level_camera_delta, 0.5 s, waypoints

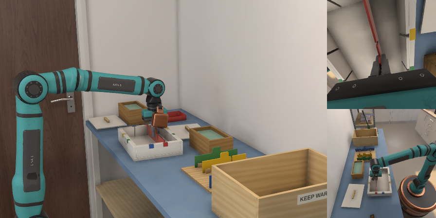R -56 644 2018, 0 100 0, 95 0 31, 3. Base. Camera 703, -1 25 97, 100 3 0

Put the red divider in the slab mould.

R500508500500500500497 B500500500
